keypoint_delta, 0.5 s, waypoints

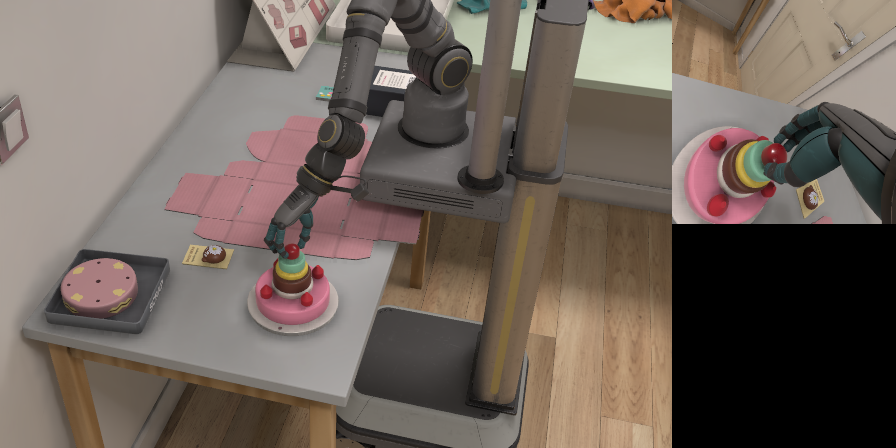R -65 981 1166, 0 100 0, -85 0 -53, 24, tips 11 21 104, 18 57 105, 3 58 105. Base. Camera 1120, 1 62 78, 100 -1 0

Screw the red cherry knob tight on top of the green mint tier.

R505448508513501508487501492t501492500i500508500m500507500
